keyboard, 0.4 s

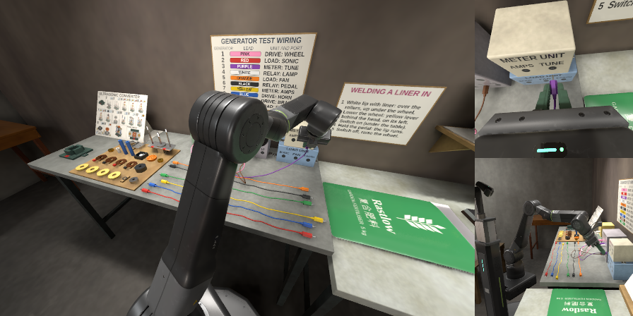R 310 350 609, 18 79 59, 95 1 -30, 15. Base. Head -42 34. Camera 500, 0 57 82, 100 0 0

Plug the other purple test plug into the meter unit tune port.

> d5 f1 w14 x15
